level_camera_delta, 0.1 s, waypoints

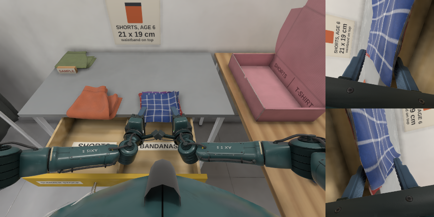R 46 522 434, -19 25 95, -2 -97 25, 50. L -79 522 432, 17 25 95, 0 97 -25, 51. Base. Head 0 48. Camera 1315, 0 74 67, 100 0 0

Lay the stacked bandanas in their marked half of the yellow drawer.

R500500499500500500499 L500500499500500500499 B501500500
